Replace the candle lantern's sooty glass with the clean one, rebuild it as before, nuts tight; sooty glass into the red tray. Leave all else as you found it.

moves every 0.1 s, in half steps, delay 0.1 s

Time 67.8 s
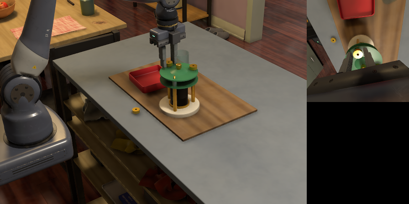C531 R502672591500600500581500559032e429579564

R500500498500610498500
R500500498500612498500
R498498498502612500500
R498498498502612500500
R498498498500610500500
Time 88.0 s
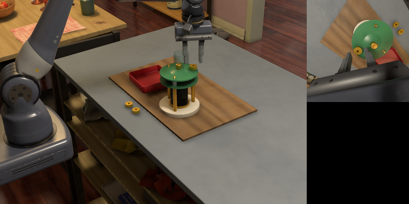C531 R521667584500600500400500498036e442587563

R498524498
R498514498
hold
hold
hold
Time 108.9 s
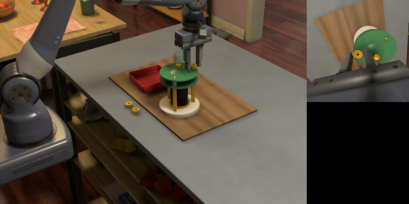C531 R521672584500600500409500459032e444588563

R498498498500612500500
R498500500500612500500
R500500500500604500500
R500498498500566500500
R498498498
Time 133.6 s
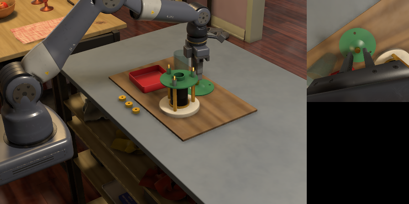C531 R527695614500600500527500404030e456605580

R475412455500504500500
R469424440500504500500
R465438428500504500500
R459448419500504500500
R455458414500504502500
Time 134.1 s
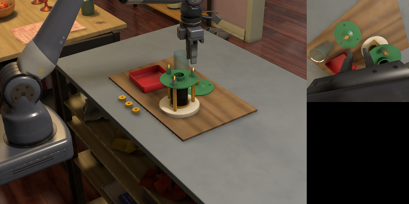C531 R521674601500600500524500403030e445591571

R454472412500504502500
R454482410500504500500
R457492416498504500500
R460500425498504500500
R474510451
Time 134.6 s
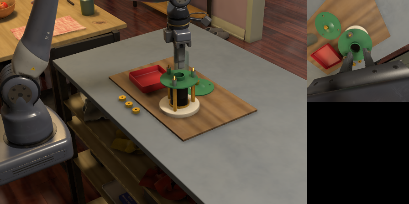C531 R509667578500600500520500402030e432580559

R486516476
R497514492
R500506498
hold
hold
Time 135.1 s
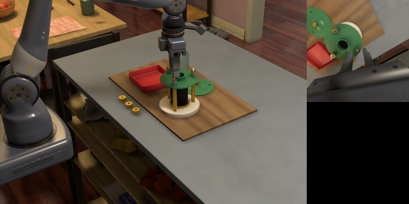C531 R506670571500600500519500402030e429578556

R498520500
R498538500
R500540500
R500530500
R498516500
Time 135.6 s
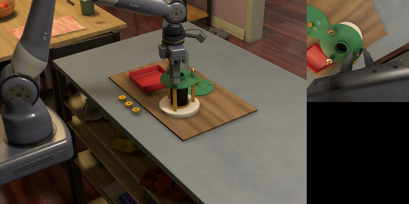C531 R506677571500600500519500402030e431579557

hold
hold
R500498498500500500470
hold
hold
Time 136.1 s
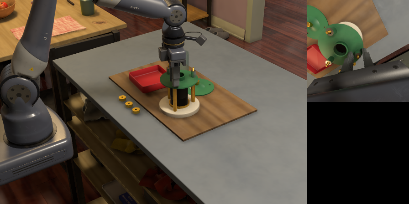C531 R506678571500600500519500402022e432580557

hold
hold
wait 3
R498484500
R498468500
R498460498
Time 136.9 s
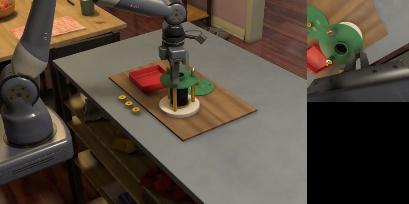C531 R506676571500600500519500402014e432580557

R498460498
R500456498
R501456496500502500500
R511464478500506500500
R524478456502508500500
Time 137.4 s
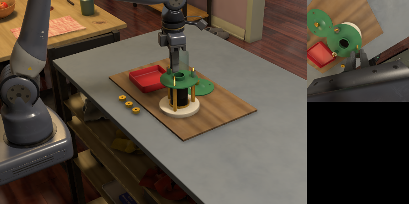C531 R506665570500600500518500402014e428578556

R535510436502512500500
R540542427500514500500
R541564425498514500500
R540570429500514500500
R538572433500514500500
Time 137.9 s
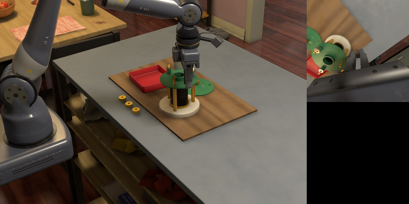C531 R516673553499600500506500400014e437582551

R535576436500514500500
R531582441500514498500
R528584447500514498500
R521584462498512498500
R513576476498510498500
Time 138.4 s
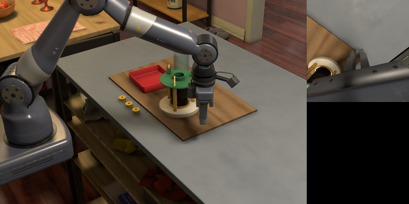C531 R525695537499600501493501400014e452593544

R504556489500506500500
R499534496
R500516498
hold
R498498500
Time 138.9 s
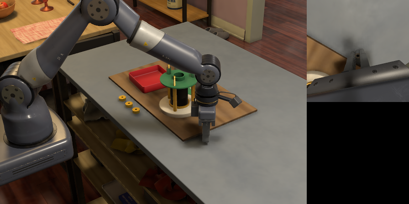C531 R527707535499600500489500401014e458599542

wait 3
R498500500
R498502500
R498506500
R498506500
R498506500
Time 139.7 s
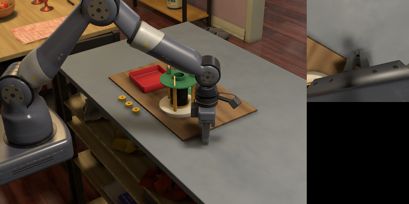C531 R526708535499600500490500401014e458600542

R500508500
R498498500
hold
hold
hold
hold
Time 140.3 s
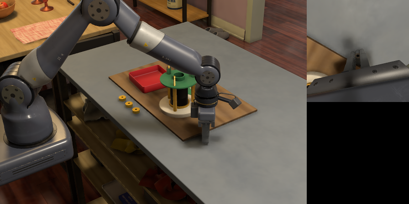C531 R526708535499600500490500401014e458600542

hold
R500498500500500498514
hold
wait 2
R498488498
R498468500
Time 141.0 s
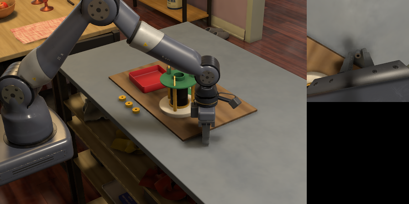C531 R527708535500600500490500401028e458599542

R497442505500496500500
R492420511500490500500
R487408524500486500500
R480408541500482500500
R473416559500482500500
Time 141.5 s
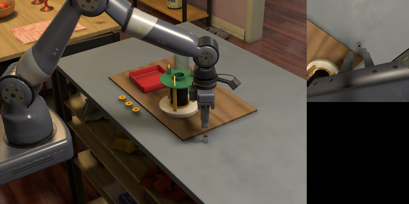C531 R525692537500600500496500400028e451592544

R468426572500482502500
R465438578500482502500
R462448585500482500500
R459456589500482500500
R459464591500482502500
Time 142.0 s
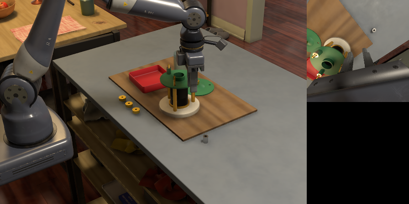C531 R517673557500600500513500401028e438583552

R460472593500482500500
R458480595502482500500
R457488591502484500500
R462498583500486502500
R471508563500488502500
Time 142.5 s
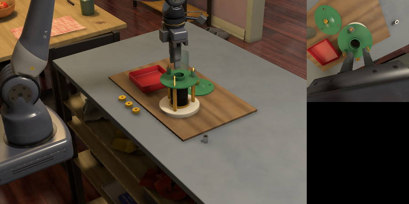C531 R507666580500600500528500404028e429579560

R485520535502492500500
R496520511
R500510500
hold
hold
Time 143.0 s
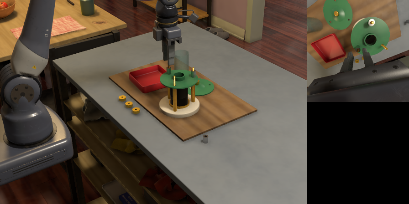C531 R502670592500600500535500406028e429579563

R498520498
R498538498
R500540498
R500530498498500500500
R500516498
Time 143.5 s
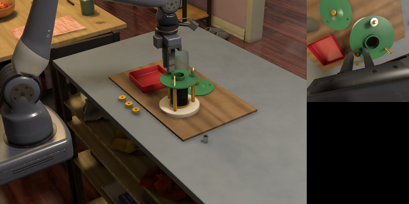C531 R502676591500600500535500406028e431580564

R500504500
hold
hold
R498498498502500500472
hold
R500500498500500500500
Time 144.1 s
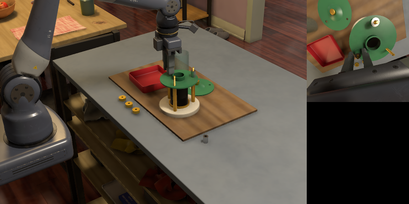C531 R502678591500600500535500406020e432581565

R500500500
hold
hold
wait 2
R498482498
R498466498
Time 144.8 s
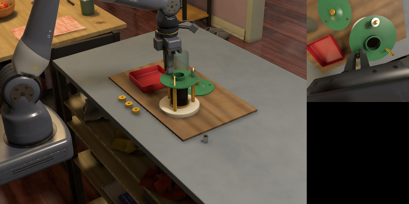C531 R502678591500600500535500406014e432581565

R500456498
R500456498
R500454498
R503454491
R523476462500506500500
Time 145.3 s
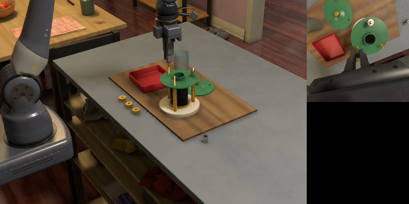C531 R502666591500600500535500406014e428579563

R544506431500514500500
R556526413500518500500
R557534408500518500500
R555540411500516500500
R554544413500518498500
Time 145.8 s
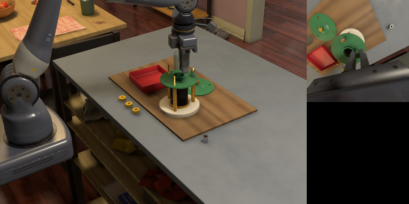C531 R515670572499600500522501403014e436582558

R552550417500518498500
R552554419500518498500
R551562421498516500500
R545568426498516500500
R539578437500518498500
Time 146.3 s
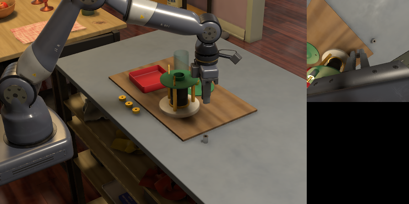C531 R529686550499600500507500400014e451592550

R531584449500518498500
R520580469500512498500
R508568487500508498500
R499544496
R498524498500502500500
